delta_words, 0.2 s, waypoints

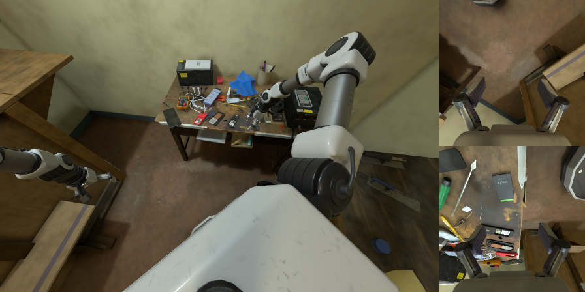R 185 672 595, -30 95 8, -15 4 -99, 96. L -505 629 185, 0 100 0, -80 0 -60, 96. Camera 739, 0 84 54, 100 0 0

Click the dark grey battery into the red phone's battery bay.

R right 40 down 7 away 4 tipnear 3 ccw 4 tipright 11 L down 1 tipaway 0
